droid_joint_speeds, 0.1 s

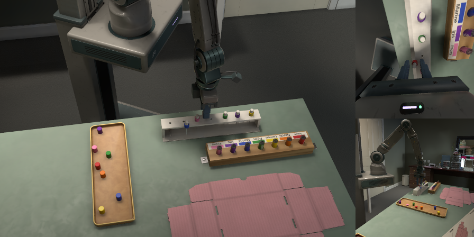R joints 26 36 -5 125 9 19 -68, 409 -203 69, 0 0 -100, 49 -87 0, 28. Torso joints 557. Base. Camera 659 -1085 1091, -24 61 -76, 93 37 0

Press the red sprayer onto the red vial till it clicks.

[0.00, 0.02, 0.01, 0.02, 0.01, -0.04, 0.00, 0.75, -0.001, 0.000, 0.000, 0.00]
